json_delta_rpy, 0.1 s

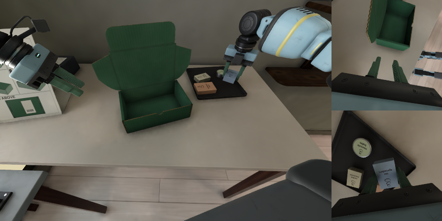R 636 -461 63, 1 0 -100, -77 -64 -1, 47. L 603 136 156, 1 -55 -84, -100 -4 2, 34. Base. Head -17 48. Camera 234 -23 395, 64 -20 -74, -29 -96 0

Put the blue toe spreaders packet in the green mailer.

{"right": {"position": {"x": -3.7, "y": 20.1, "z": 6.8}, "rotation": {"roll": 0.0, "pitch": 0.0, "yaw": 2.3}, "grip": 0.42}}
